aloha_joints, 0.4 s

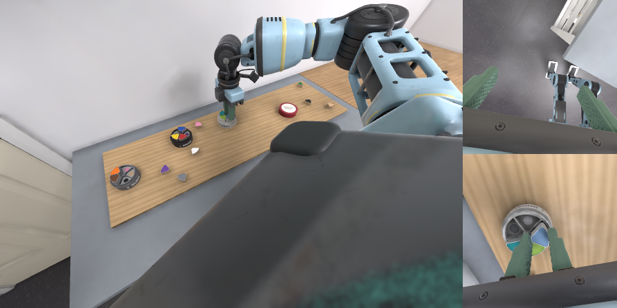R joints 135 63 -113 101 -85 79 -37, 510 -379 863, 0 0 -100, -96 28 0, 23. L joints 6 114 39 132 115 -85 53, 360 318 998, -1 0 -100, 0 -100 0, 110. Torso joints 360. Base. Head -46 54. Camera 181 -52 1251, 41 -42 -81, -72 -70 0
[0.111, 1.990, 0.681, 2.297, 2.010, -1.483, 0.930, 1.00, 2.360, 1.091, -1.969, 1.758, -1.487, 1.381, -0.651, 0.21, 0.360, 0.000, 0.000, 0.000, -0.800, 0.949]

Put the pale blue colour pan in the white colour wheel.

[0.112, 1.990, 0.682, 2.297, 2.010, -1.483, 0.930, 1.00, 2.356, 1.091, -1.969, 1.759, -1.489, 1.378, -0.655, 0.18, 0.360, 0.000, 0.000, 0.000, -0.799, 0.948]
